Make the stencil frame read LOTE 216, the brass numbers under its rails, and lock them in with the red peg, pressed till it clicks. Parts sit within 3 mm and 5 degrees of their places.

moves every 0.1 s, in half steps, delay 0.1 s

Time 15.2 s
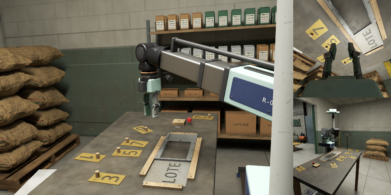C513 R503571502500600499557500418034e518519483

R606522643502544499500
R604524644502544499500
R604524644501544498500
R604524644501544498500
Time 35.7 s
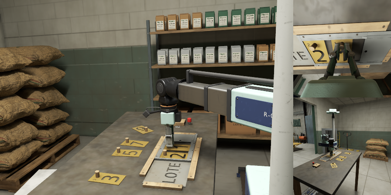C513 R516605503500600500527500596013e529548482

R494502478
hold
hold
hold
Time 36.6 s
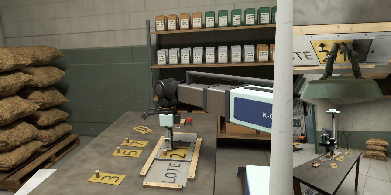C513 R515605500500600500526500596026e528548479

R500482500
R499464502500502500500
R495444509500516500500
R492434521500534500500
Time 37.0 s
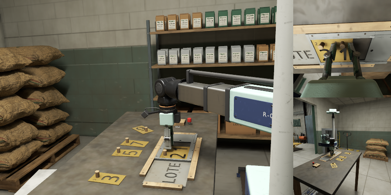C513 R515602500500600500527500596034e528545480

R485440539500566500500
R478456556500594500500
R473474569500618500500
R471488577500630500500
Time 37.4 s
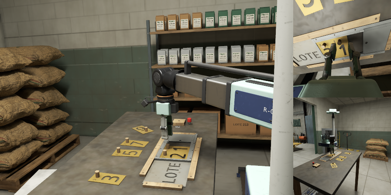C513 R513593506500600500558500582034e525538487

R470496581500636500500
R470498581500638500500
R467500582500640500500
R468500580500640500500
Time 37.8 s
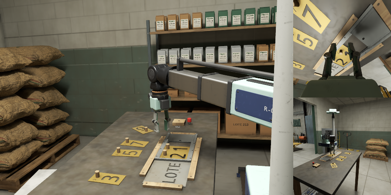C513 R508592518500600500597500524034e520537499

R468500580502640501500
R468500580502640501500
R468500580502640501500
R467500582500640500500
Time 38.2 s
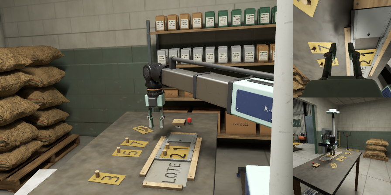C513 R503592531500600500588500452034e515537511

R467500582500640500500
R469500583500640500500
R470500581502640501500
R470502581502638501500
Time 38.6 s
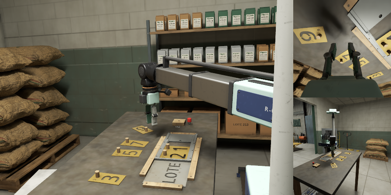C513 R498592543500600499533499406034e510537524

R470502579502636501500
R471504577500632500500
R473508569500618500500
R476512558500602500500
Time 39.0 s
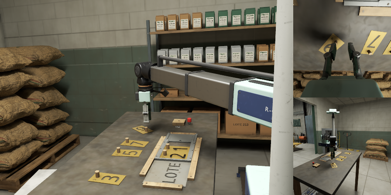C513 R493593555500600500463500407034e505537535

R482518543502574501500
R488520528502550501500
R494516515
R498510506500512500500
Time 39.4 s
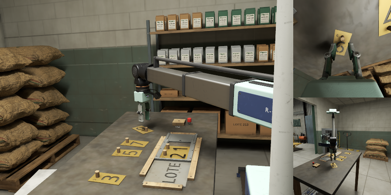C513 R491595562500600500430500429034e503540540

R499504502
hold
hold
R501510496500502500500
R502522492500504500500
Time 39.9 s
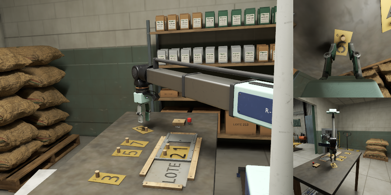C513 R491596562500600500427500431034e503540541

R503540490500506500500
R503550490
R502550492500504500500
R501540496
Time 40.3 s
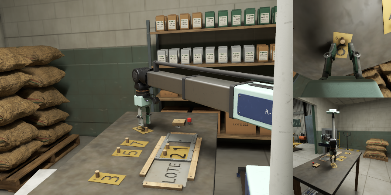C513 R491602561500600500426500433034e503546539

R501524498
hold
R500506500
R500502500500500500466
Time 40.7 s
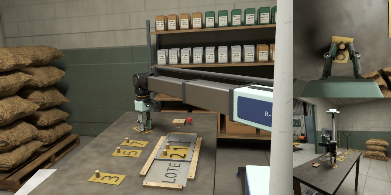C513 R491606561500600500425500434034e503549539

hold
hold
hold
hold
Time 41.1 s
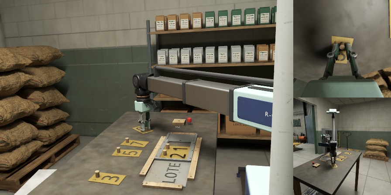C513 R491606561500600500425500434013e503549539

hold
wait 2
R500484500
R500464500500498500500
R503436497500486500500
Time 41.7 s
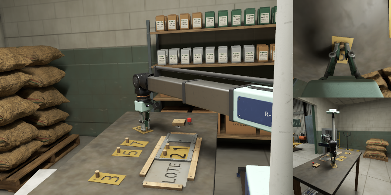C513 R491604561500600500425500434013e503547539

R508418492500470500500
R517420484500440500500
R527438476500412500500
R533462470500388500500
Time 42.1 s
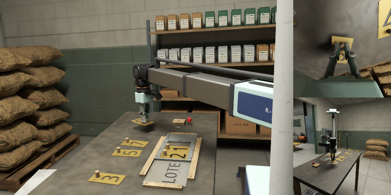C513 R493593559500600500444500417013e505537537

R538482467500372500500
R539492465500364500500
R541498465500362500500
R541498465500362500500
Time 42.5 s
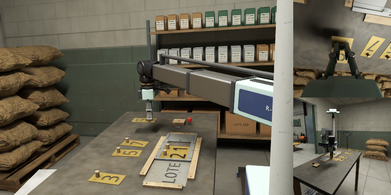C513 R499591554500600500509500400013e511535532

R541500465500362500500
R541500465500360500500
R541500464500360500500
R541498464500360500500
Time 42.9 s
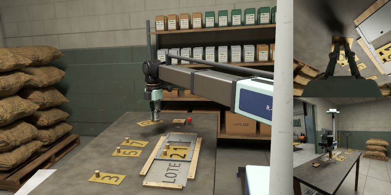C513 R505591548500600500574500432013e517536526

R541498464498360499500
R541498465498360499500
R541500465500360500500
R541500465500360500500
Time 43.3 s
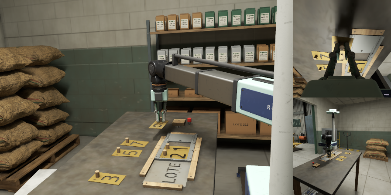C513 R511591543500600500600500499013e523535521

R541500464500360500500
R541500464500360500500
R541502465500362500500
R538508467500366500500
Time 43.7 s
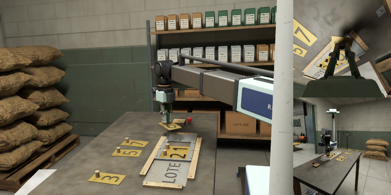C513 R518591538500600500574500567013e529536515

R536518468500374500500
R528538472501394498500
R523554477501416498500
R514558485500446500500
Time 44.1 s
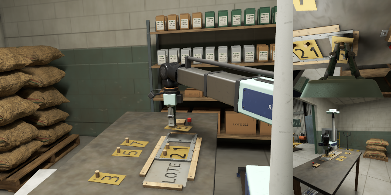C513 R522595533500600500524500597013e533540511

R508552492500470500500
R505532497
R502518501
hold
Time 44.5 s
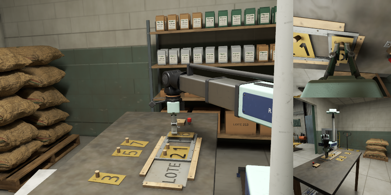C513 R524602532500600500511500599013e534545510

R500502500
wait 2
R501506498
R501512498
R501516498
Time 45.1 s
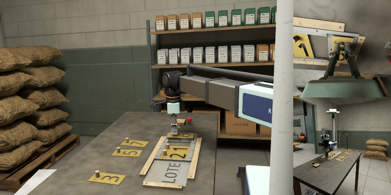C513 R524603532500600500511500599013e534546509

R499516498
R497512489
R494506476
R489502456
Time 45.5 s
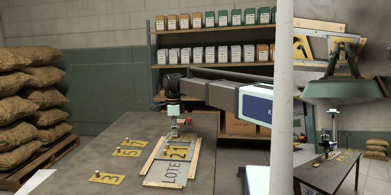C513 R523605531500600500511500599013e534548508

R483502439
R480500428
R479500424
R482500435
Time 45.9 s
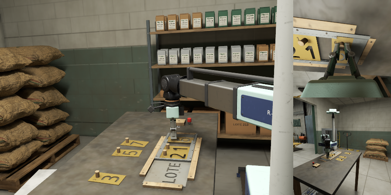C513 R521605523500600500511500599013e532548499

R487500451
hold
R497502487
hold
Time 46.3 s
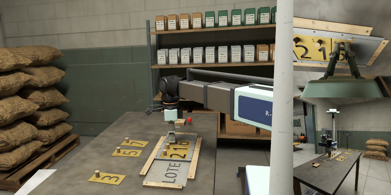C513 R519605515500600500511500599013e531548493

hold
R499502498500500500512
hold
hold
hold
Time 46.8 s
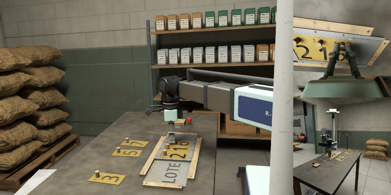C513 R519605515500600500511500599025e531548493

hold
hold
R500490500500500500516
R500476500
R506452510
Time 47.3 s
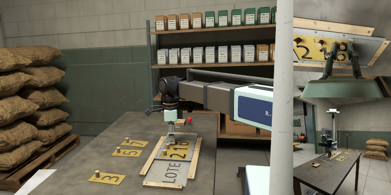C513 R519604515500600500511500599041e531547493

R512428526500502500500
R527424559500504500500
R544436597498508499500
R558458628498510499500
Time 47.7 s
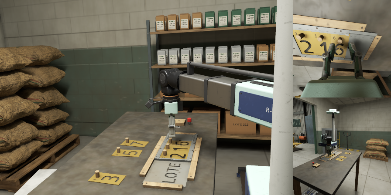C513 R521594520500600501512499599041e534538499

R566478646500510500500
R570490654500512500500
R573496657500512500500
R573500657500512500500
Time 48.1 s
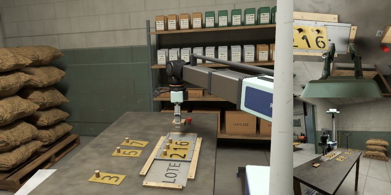C513 R531591541500600500517500598041e541536521

R572502654500512500500
R567504643502510499500
R559508626502510499500
R545512599
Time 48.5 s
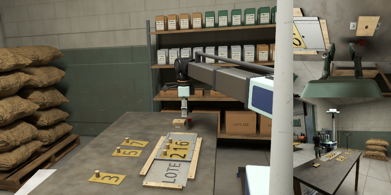C513 R542591565500600500523501597041e550536543

R531516569
R520516541500504500500
R509512519500502500500
hold
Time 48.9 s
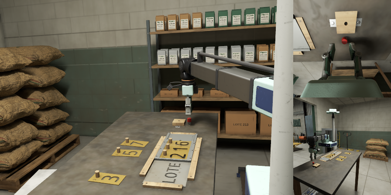C513 R547593575500600500526500597041e553538552

hold
hold
R499510502
R499522504
R499536504
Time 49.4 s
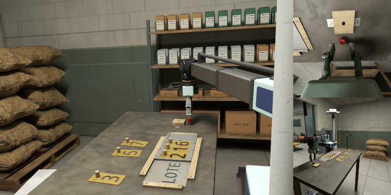C513 R547594576500600500526500596041e553539552

R499546504
R499544502
R500536500
R500524500
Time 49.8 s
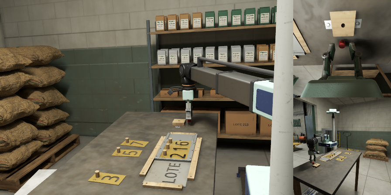C513 R547601577500600500526500596041e553545553

hold
hold
R500502500500500500460
R500500500
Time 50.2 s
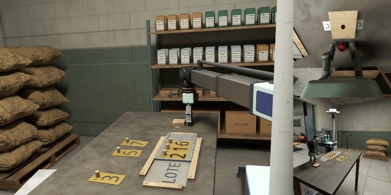C513 R547603577500600500526500596041e553546552

hold
hold
hold
hold
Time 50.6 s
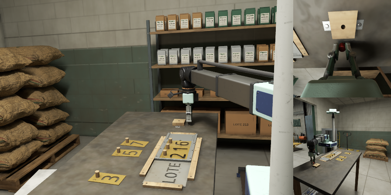C513 R547603577500600500526500596018e553546552

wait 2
R500484500
R501466498
R495438486
R489418466
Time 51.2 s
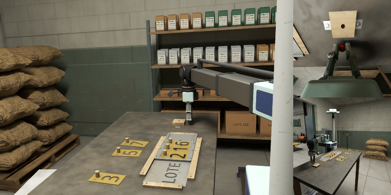C513 R547599576500600500526500596018e553542552

R474422427
R462436390
R453462361
R450482348
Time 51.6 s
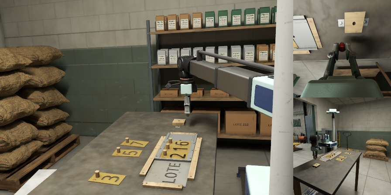C513 R542588563500600500526500596018e549533539

R448494343
R450504343
R449514351
R454526363
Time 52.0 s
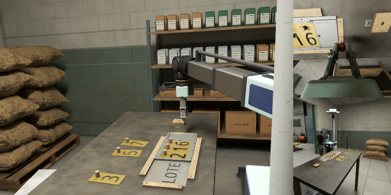C513 R534588539500600500526500596018e543533516

R464544389
R473556416
R483558450
R490548475
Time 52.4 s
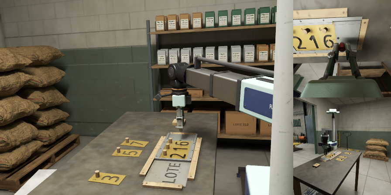C513 R529595524500600500526500596018e539540501

R496532491
hold
hold
hold
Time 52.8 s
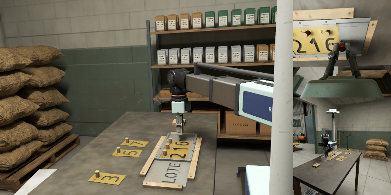C513 R529599523500600500526500596018e539543500

R500502500
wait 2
R499508498
R499514498
R499520498
R500520500
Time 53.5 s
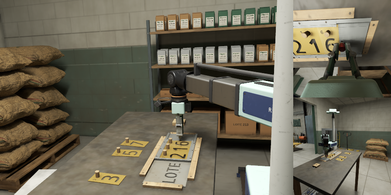C513 R528601522500600500526500596018e539545500

R500522500
R500520500
R500518500
hold
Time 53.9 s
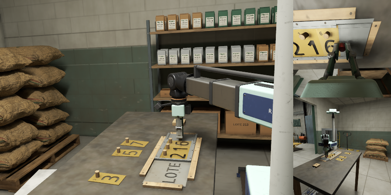C513 R528602522500600500526500596018e539546500

R500508500
R500500500
R500498500
hold
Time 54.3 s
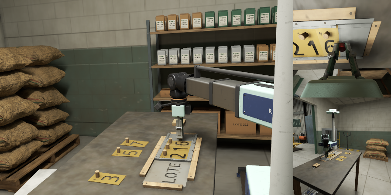C513 R528603522500600500526500596018e539546500

hold
hold
hold
R500498500500500500513
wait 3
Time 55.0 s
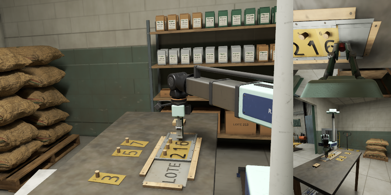C513 R528602522500600500526500596031e539546500

R500498500500500500540
R500486500500500500540
R500470500500500500531
R500440500
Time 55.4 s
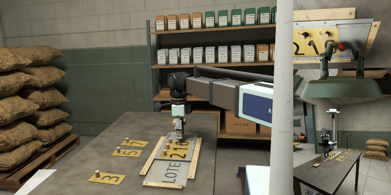C513 R528601522500600500526500596074e539544500

R500412500
R500388500
R501376498
R500382500
